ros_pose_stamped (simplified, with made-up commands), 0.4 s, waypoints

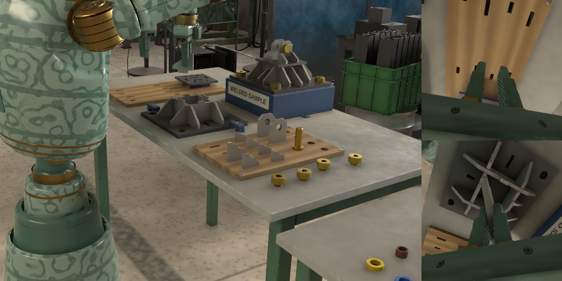R 450 3 1014, 0 0 -100, 75 66 0, 8. L 457 328 981, 0 0 -100, 0 100 0, 20. Base. Camera -385 -1453 1376, 51 79 -35, 85 -53 2
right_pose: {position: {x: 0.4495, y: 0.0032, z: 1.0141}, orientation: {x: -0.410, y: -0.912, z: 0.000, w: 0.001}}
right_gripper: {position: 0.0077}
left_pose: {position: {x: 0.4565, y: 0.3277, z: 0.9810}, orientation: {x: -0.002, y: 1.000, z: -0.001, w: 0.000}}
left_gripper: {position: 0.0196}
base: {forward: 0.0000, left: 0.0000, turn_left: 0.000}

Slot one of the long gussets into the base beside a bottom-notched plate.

right_pose: {position: {x: 0.4620, y: 0.0541, z: 1.0029}, orientation: {x: -0.645, y: -0.764, z: -0.004, w: -0.001}}
right_gripper: {position: 0.0003}
left_pose: {position: {x: 0.4564, y: 0.3277, z: 0.9811}, orientation: {x: -0.002, y: 1.000, z: -0.001, w: 0.000}}
base: {forward: 0.0000, left: 0.0001, turn_left: 0.000}
